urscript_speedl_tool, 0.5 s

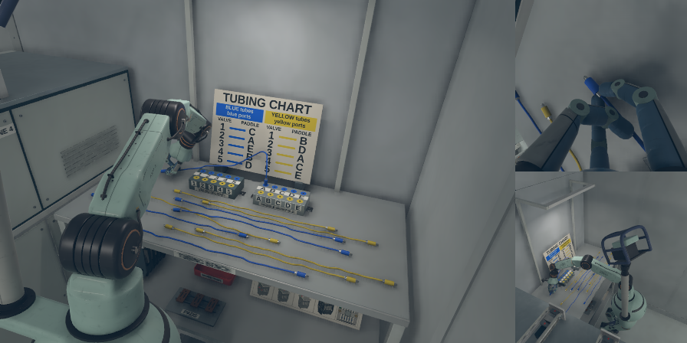R -334 688 1197, -54 84 7, 83 54 -10, 15, tips 0 28 102, 9 0 143, -9 0 143. Base. Camera 712, 2 49 87, 100 -4 0

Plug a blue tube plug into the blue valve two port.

speedl(in_tool([-0.003, -0.023, -0.042, -0.02, 0.00, -0.02]), a=5)
rq_move(230)
set_thumb([0.000, 0.000, 0.000])
set_index([0.000, 0.000, 0.000])
set_middle([0.000, 0.000, 0.000])
set_base([0.000, 0.000, 0.000])
